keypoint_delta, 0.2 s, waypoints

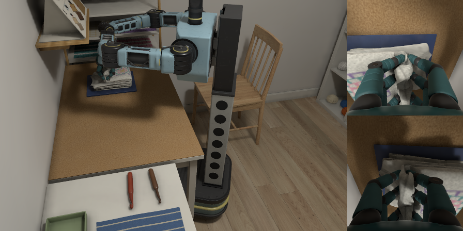R -391 776 1483, -17 98 -5, 95 17 25, 2, tips 18 -10 128, 19 8 127, -19 9 128, -19 -9 129. L -366 776 1378, -17 98 -3, -96 -17 -20, 1, tips 18 11 129, 19 -6 127, -19 -9 128, -19 9 129. Base. Camera 1640, 0 60 80, 100 0 0

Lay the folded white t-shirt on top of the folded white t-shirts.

R498506500501500501493499499t500520490i500473483m500471482r500530480 L498506499500499501492498499t500480490i500526482m500530480r500469479 B500500500
